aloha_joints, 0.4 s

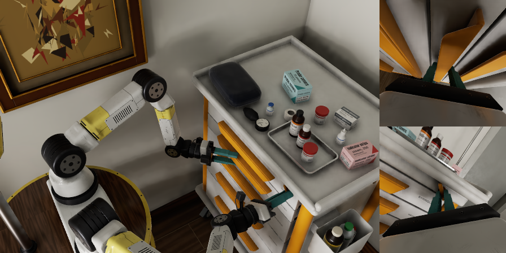R joints -105 -68 -119 126 -28 -55 80, 704 -318 994, 100 0 0, 0 -70 72, 10. L joints 8 68 0 107 126 81 88, 708 -6 854, 70 -72 0, 0 0 100, 36. Camera 37 -841 2157, 33 61 -72, 87 -50 -2
[0.148, 1.186, 0.002, 1.867, 2.192, 1.405, 1.528, 0.33, -1.836, -1.195, -2.073, 2.198, -0.494, -0.957, 1.402, 0.09]

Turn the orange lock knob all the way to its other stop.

[0.147, 1.183, 0.001, 1.869, 2.189, 1.403, 1.530, 0.00, -1.899, -1.091, -2.167, 2.198, -0.507, -1.007, 1.217, 0.00]
